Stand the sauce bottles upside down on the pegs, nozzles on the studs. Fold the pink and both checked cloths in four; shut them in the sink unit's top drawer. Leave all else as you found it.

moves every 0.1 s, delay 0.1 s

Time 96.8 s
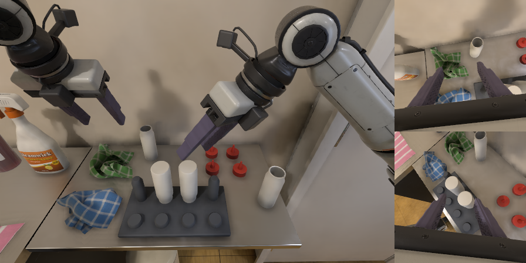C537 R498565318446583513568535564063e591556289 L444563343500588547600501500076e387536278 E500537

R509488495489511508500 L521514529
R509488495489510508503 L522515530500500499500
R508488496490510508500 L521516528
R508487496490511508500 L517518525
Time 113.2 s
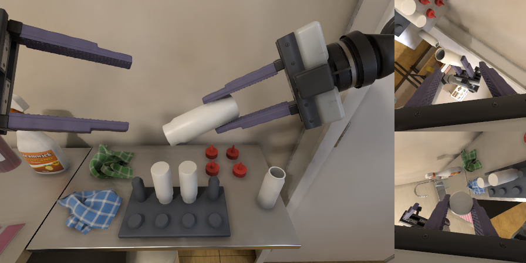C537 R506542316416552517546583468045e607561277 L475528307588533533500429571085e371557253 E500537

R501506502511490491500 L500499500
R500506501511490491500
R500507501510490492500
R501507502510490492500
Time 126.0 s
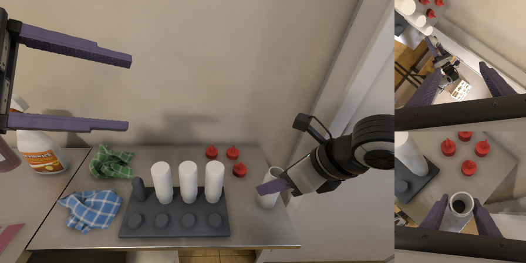C537 R546600321474588539583500556049e625561256 L475528307588533533500429571085e371557253 E500537

R500500500500500500495
hold
R500500500500500500495
hold
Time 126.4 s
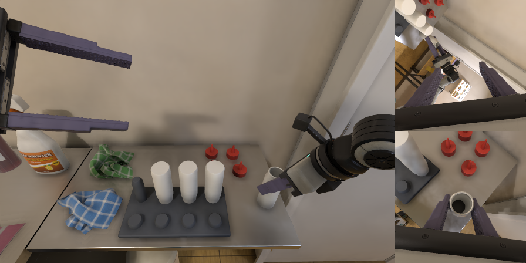C537 R546600322474588539583500556045e625561256 L475528307588533533500429571085e371557253 E500537

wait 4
R500497500
R500492499
R500486499
R500479499
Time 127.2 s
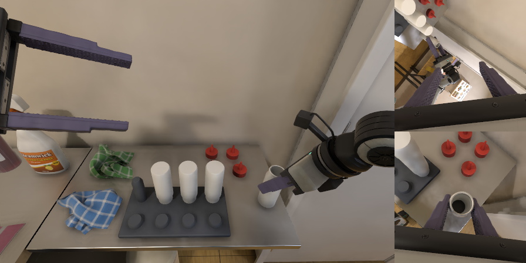C537 R546595321474588539583500556045e625560257 L475528307588533533500429571085e371557253 E500537

R500472498
R500466498
R500461498
R500458498
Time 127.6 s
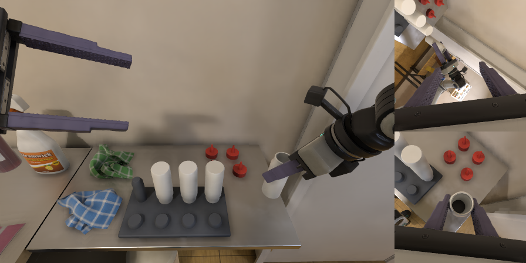C537 R546579320474588539583500556045e623555262 L475528307588533533500429570085e371557253 E500537

R499459497499501501500
R497463497498502502500
R495469497497503503500
R493474498496504505500
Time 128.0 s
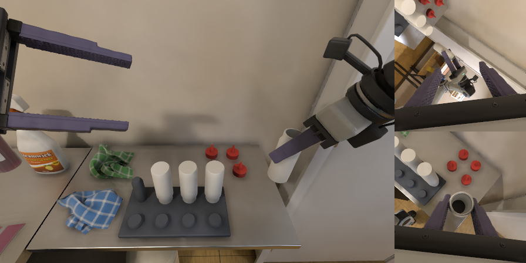C537 R545565319472589537584504554045e620549268 L475528307588533533500429571085e371557253 E500537

R491481498494506507500
R489486498493508509500
R488490498492509510500
R486492498491509511500
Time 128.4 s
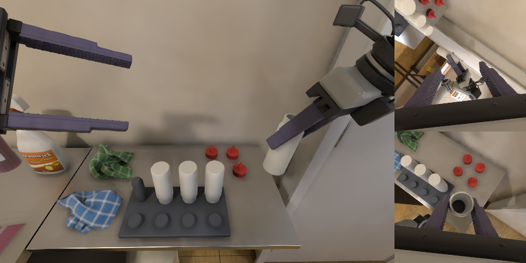C537 R540559318465588531588520543045e617547272 L475528307588533533500429571085e371557253 E500537

R485493498491509511500
R486493498491509511500
R486493497491509512500
R486493498491509512500
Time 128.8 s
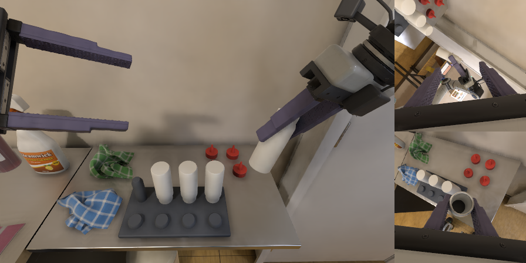C537 R534555317454585525588540526045e615548274 L475528307588533533500429571085e371557253 E500537

R486493498491509511500
R486493498491509511500
R485492498491509512500
R486492499491509511500
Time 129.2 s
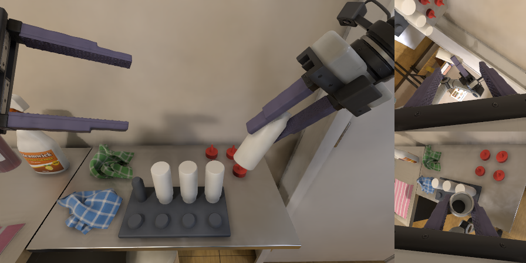C537 R528552316442579521581558507045e614550274 L475528307588533533500429571085e371557253 E500537

R486492499491509511500
R486492499491509511500
R486492498491509511500
R486492498491509512500
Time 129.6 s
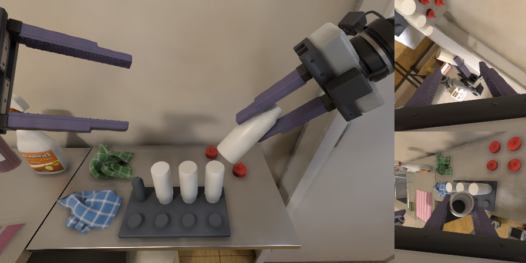C537 R521548315431570519568571484045e614552274 L475528307588533533500429571085e371557253 E500537

R486492499491509512500
R487492499491509511500
R487492499491509511500
R487492500492510511500
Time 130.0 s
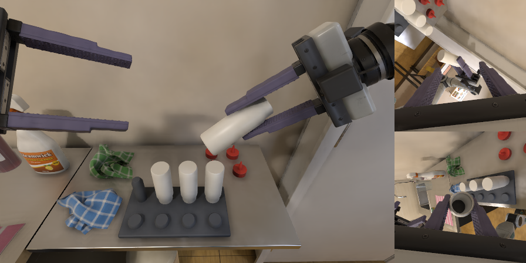C537 R515545315423561520554578468045e614555273 L475528307588533533500429571085e371557253 E500537

R487492500491510511500
R487491499491509511500
R486491499491508512500e501504497
R487492500491509512500
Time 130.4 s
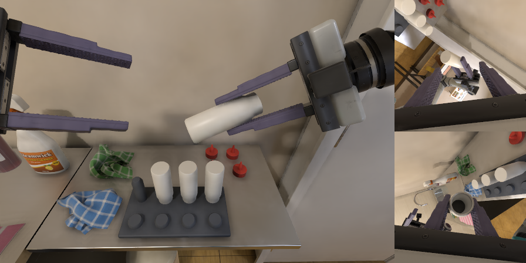C537 R509541315416549524532579448045e614558272 L475528307588533533500429570085e371557253 E500537

R488492500491509511500
R487491500491509511500
R488492500492509510500
R489493500493508509500
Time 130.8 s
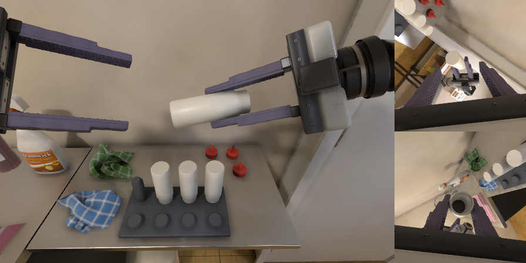C537 R504537315413540530513576436045e614560271 L475528307588533533500429571085e371557253 E500537

R491494500494506508500
R493495500495504507500
R496497500497503505500
R498498500498502502500
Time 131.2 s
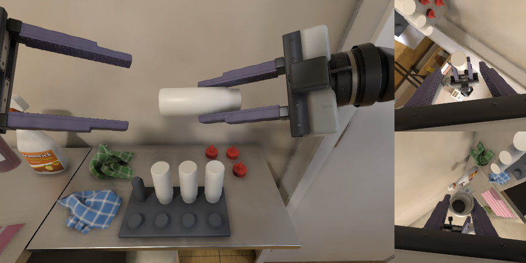C537 R501535315412533533501571430045e614561271 L475528307588533533500429571085e371557253 E500537

R499499500499501501500
hold
hold
hold
L501501501
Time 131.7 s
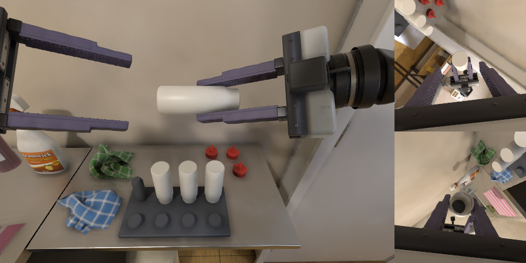C537 R500535315412533534499571429045e614561271 L475528307588533533500429570085e371557253 E500537

L503502502
L507503502
L510504503
L514505505
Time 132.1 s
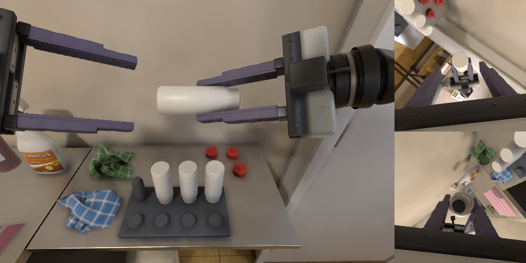C537 R501535315412533534499571429045e614561271 L478529309588533533500429571085e373558256 E500537

L516507507499501500500
L519508508
L521508508500500500500
L520508507
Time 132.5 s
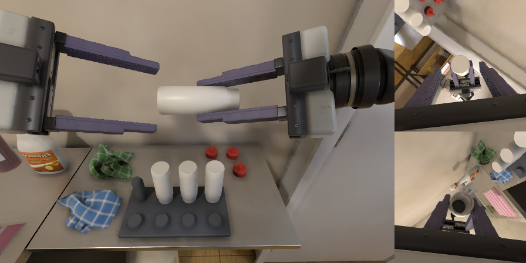C537 R501535315412533534499571429045e614561271 L486532312589534532501430571085e378560263 E500537

R500500500 L518507507
L514506506
L511505504
L507503503
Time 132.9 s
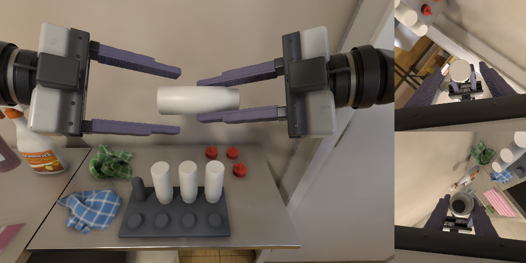C537 R500535315412533534499571429045e614561271 L493535314589533532501429571085e382561267 E500537

L504502502
hold
L501500500
hold
hold
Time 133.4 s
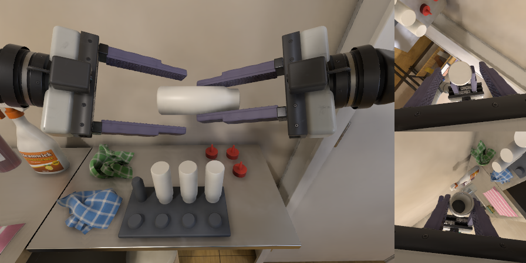C537 R500535315412533534499571429045e614561271 L494535315589533532501429571085e382562268 E500537

L500500500500500500495
hold
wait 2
L500500500500500500495
hold
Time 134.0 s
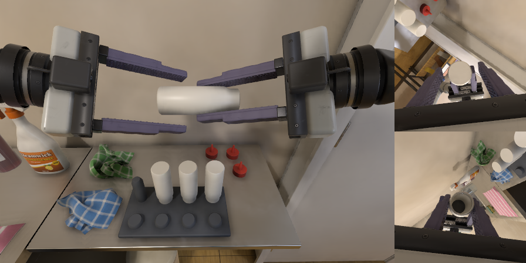C537 R500535315412533534499571429045e614561271 L494535315589533532501429571075e382561268 E500537

L500500500500500500495
hold
L500500500500500500495
hold
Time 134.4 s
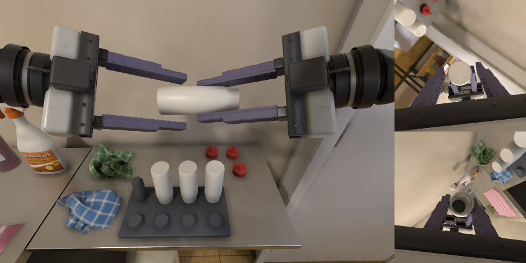C537 R500535315412533534499571429045e614561271 L494535315589533532501429571065e382561268 E500537

L500500500500500500495
hold
L500500499500500500495
hold
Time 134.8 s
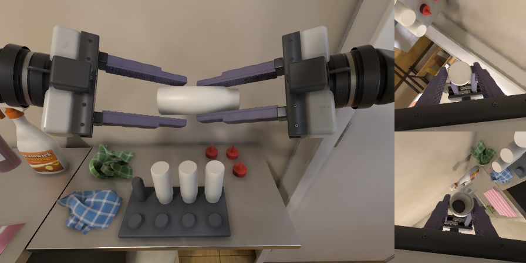C537 R500535315412533534499571429045e614561271 L494535315589533532501429571055e382561268 E500537

L500500500500500500495
hold
L500500500500500500495
hold
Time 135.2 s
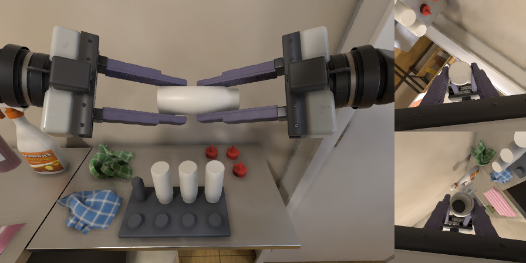C537 R500535315412533534500571429045e614561271 L494535315589533532501429571046e382561268 E500537

L500500500500500500495
hold
L500500500500500500495
hold
R500500500500501500500
hold
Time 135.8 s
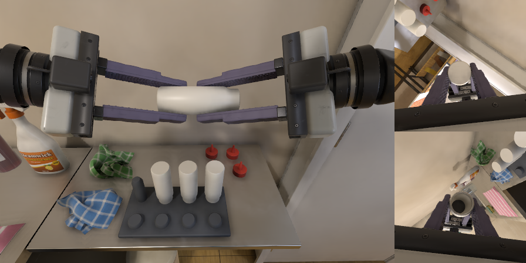C537 R500535315412533534500571429045e614561271 L494535315589533532501429571045e382561268 E500537

hold
R500500501500500500531 L500500500500500500504
hold
hold
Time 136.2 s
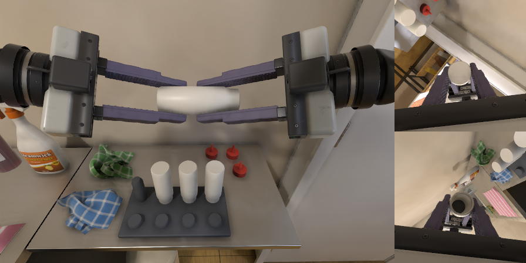C537 R500535315412533534500571429045e614561271 L494535315589533532501429571045e382562268 E500537

hold
hold
hold
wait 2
R503499498
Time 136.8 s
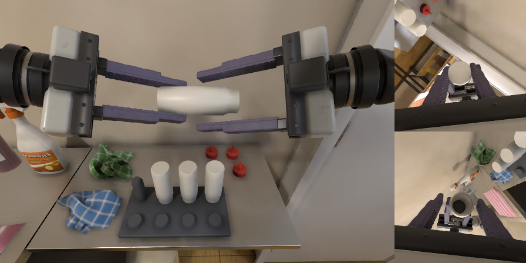C537 R500535315412533534499571429076e614561271 L494535315589533532501429571045e382562268 E500537

R507497497
R512496495
R516494493
R522492492
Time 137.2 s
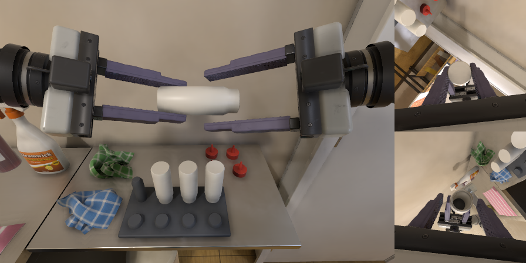C537 R505533313412533534499571429076e617560268 L494535315589533532501429571045e382562268 E500537

R526491491500499499500 L500500500500500501500
R526494492500498497500 L499501500501502502500
R524497494501497495500 L498502500503503503500
R520502498502496493500 L496503501505504504500
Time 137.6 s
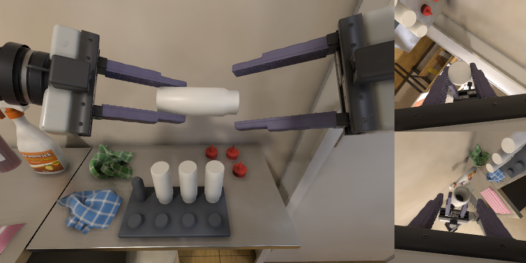C537 R517531310413536532504571430076e623558261 L493536315588535531505428569045e383561269 E500537

R515506501502494491497 L495503501506506505500
R510511505503493488500 L494504501508508506500
R506515508503492487500 L494506500509509507500
R504516509503492486500 L493507500510510508500
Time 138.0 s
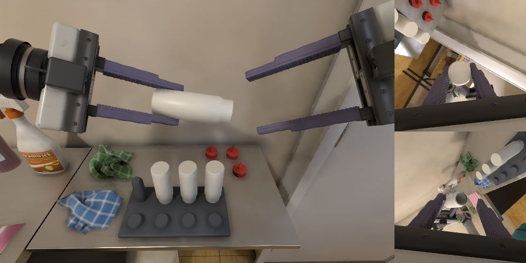C537 R522535311417549525523572435073e621556265 L491538315588540525519422559045e383561270 E500537

R505517509504492486500 L492506501510510509500
R505517510504492486500 L492506501510510509500
R505517510504492486500 L492507501510511509500
R505517510504492486500 L492507501510511509500
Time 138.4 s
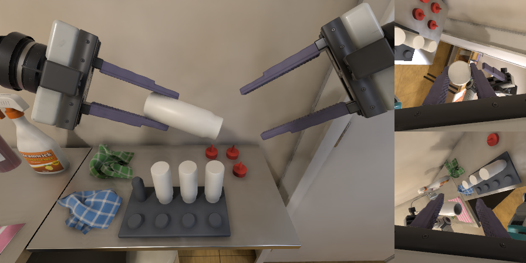C537 R524543316428567517549567445073e616552272 L487541316585550517541417539045e385560272 E500537

R505517510504492486497 L492507501510510508500
R505516510504492486500 L492506501511510508500
R505516510504492486500 L492506501511510509500
R506516510504492486500 L492507502510510509500
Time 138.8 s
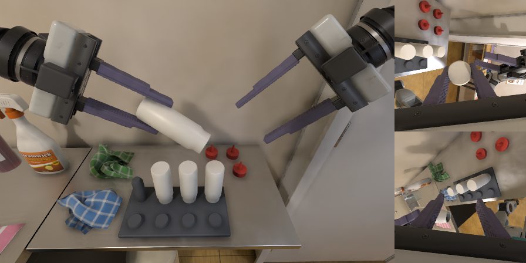C537 R527551321441580513569557456070e610549278 L483544316580558512556419518045e387558274 E500537

R506516511504492486497 L492507502510510509500
R506515511504492486500e491484509 L491507501510510509500
R506515510504492486500e493480507 L491506501510510508500
R506515511504492486500e495481505 L491506502510510508500
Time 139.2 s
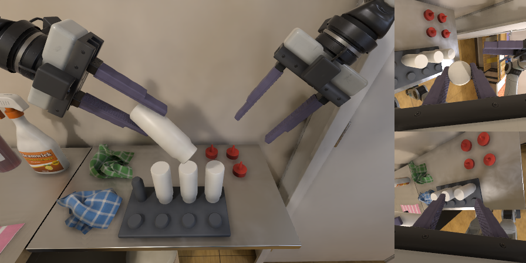C537 R529558325458590511585543469067e606543282 L480547317574566510567426496045e388556276 E500537

R506515511504492486500e494482506 L491507502510510509500
R507515511504492486500e492482505 L492507502510510509500
R507515511504491486497e492483505 L492506502511510509500e501493503
R506514512504491486500e490488506 L491506503511510509500
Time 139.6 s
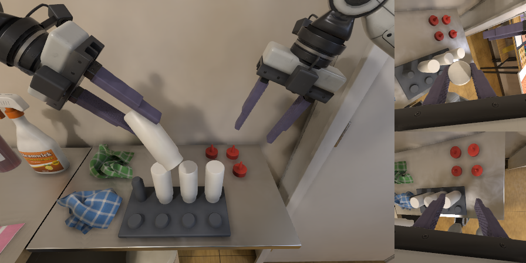C537 R532564330477597512596524483067e603535284 L476550318566575510574438473045e389553278 E500537

R506513512504492487500e489487506 L490506502510510508500
R506514511504493487500e490490505 L491506502510510508500
R505511510504493489500e490491505 L491505503510510509500
R504509507503494491500e493491503 L491505503510511509500
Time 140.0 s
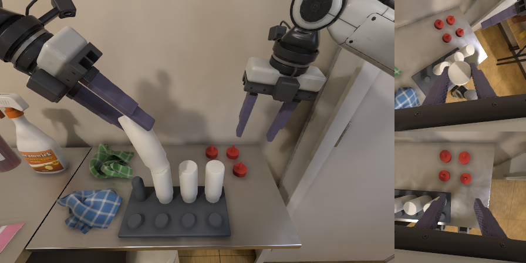C537 R534569335493599515599508494064e598530287 L472552319558580512575452455045e389550279 E500537

R504507506502496493500e496491501 L491506503510510509500
R502505505502497495500 L491506503510510509500
R501503502501498497500 L491506503510510508500
L491506503510510508500
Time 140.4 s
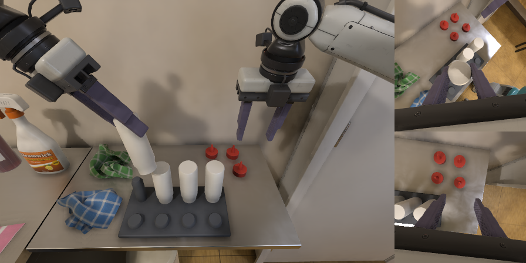C537 R535572337500599517600500499064e596528288 L468555320549586517571473435045e389549279 E500537

L491506503510510509500e494493496
R500500501 L492506503510510508500e490489493
L493507503510509507500
L493510502508508506500
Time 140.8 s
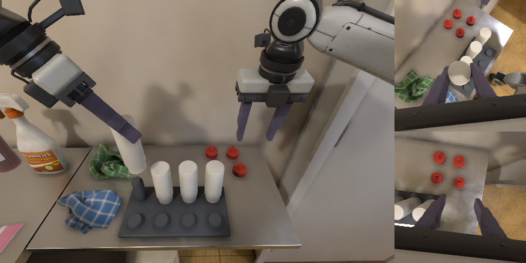C537 R535572337500599517600500499064e596528288 L464557321542588523564490424045e386546277 E500537

L495512502506507505500
L496514502504504504500
L497516501503503503500
L498515500
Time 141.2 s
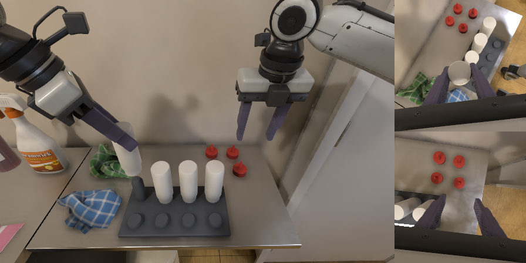C537 R535572337500599517600500499064e596528288 L463564322538589527558500419045e384549275 E500537

L500512500
L500508500
L500506500
hold
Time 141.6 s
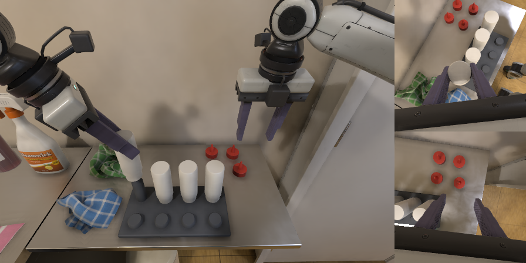C537 R535572337500599517600500499064e596528288 L462568322538589527558500418045e383551273 E500537

hold
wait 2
L500500500
L500502500
L500505500
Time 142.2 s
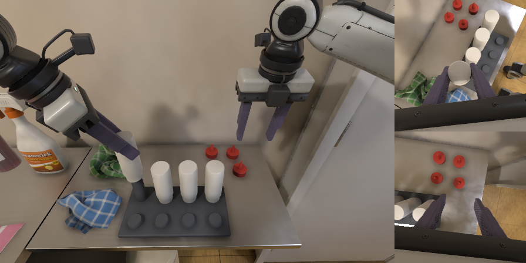C537 R535572337500599517600500499064e596528288 L462568322538588527558500418045e383551273 E500537

L500506500
L500506500500499500500
L500506500
L500505500
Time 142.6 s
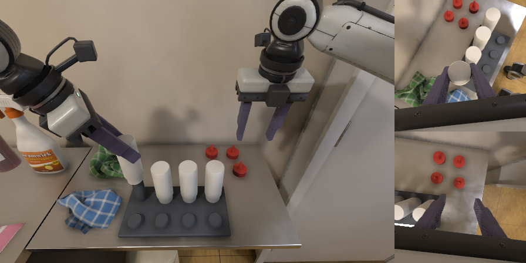C537 R535572337500599517600500499064e596528288 L462571322538588527558500419045e383552272 E500537

L500505500
L500506500500499500500
L500506500
L500505500
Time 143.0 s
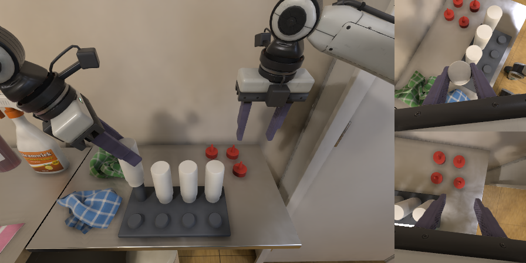C537 R535572337500599517600500499064e596528288 L463573322538588527559500419045e382553271 E500537

L500505500
L500506500
L500506500500499500500
L500505500
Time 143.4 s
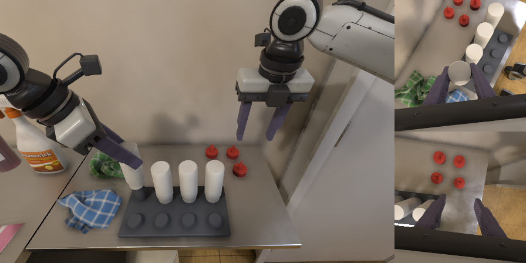C537 R535572337500599517600500499064e596528288 L463576322537588528560500420045e382554270 E500537

L500505500
L500506500
L500506500
L500505500500499500500
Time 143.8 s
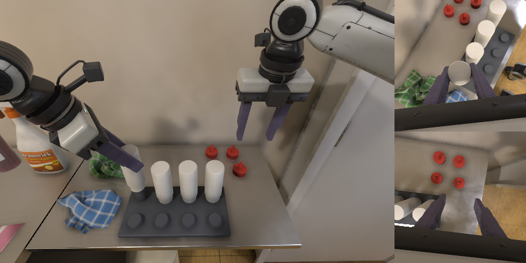C537 R535572337500599517600500499064e596528288 L463578322537589528560500420045e381556270 E500537

L500505500
L500506500
L500506500
L500505500500499500500
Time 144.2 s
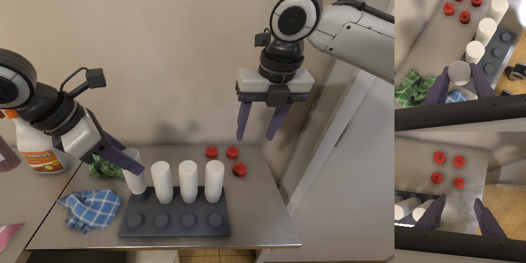C537 R535572337500599517600500499064e596528288 L463581322537589528560500420045e381557269 E500537

L500505500
L500506500
L500506500
L500505500
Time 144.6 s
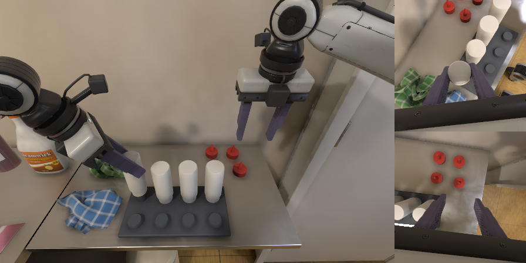C537 R535572337500599517600500499064e596528288 L463583322537589528561500421045e381558268 E500537

L500505500501499500500
L500506499
L499506499
L500505500
